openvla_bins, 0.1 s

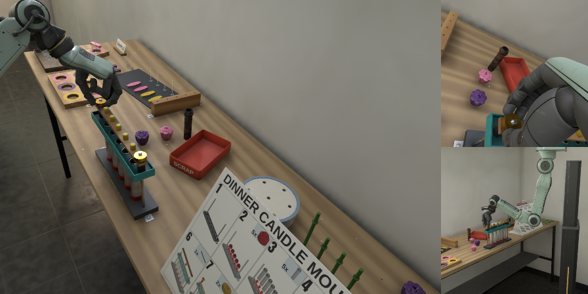R -344 -137 899, -10 78 62, 98 -5 22, 19, tips 16 34 148, 31 70 149, 9 76 150, -14 51 67. Base. Camera 689, 11 -78 -61

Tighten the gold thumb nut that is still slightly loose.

128 128 128 128 128 128 10 129 128 128 128 128 128 128 127 128 128 128 128 128 128 128
